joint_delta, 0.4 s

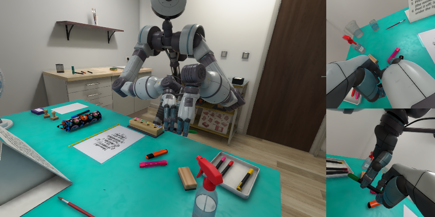R joints 69 0 -77 99 -6 -74 63, 616 364 120, 33 19 -92, 84 39 38, 9, tips 22 43 153, 33 73 155, 9 72 154. L joints 36 44 -2 115 38 -105 41, 596 426 126, -31 -14 -94, -85 -41 34, 23, tips 21 -36 153, 34 -79 155, 9 -79 155. Torso joints 467. Base. Camera 1219 707 466, -79 -50 -34, -55 83 6

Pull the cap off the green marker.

R500500500500500500500491t502515495i499492497m499492497 L498515488501512513515501t500500500i500501500m500500500 B500500500
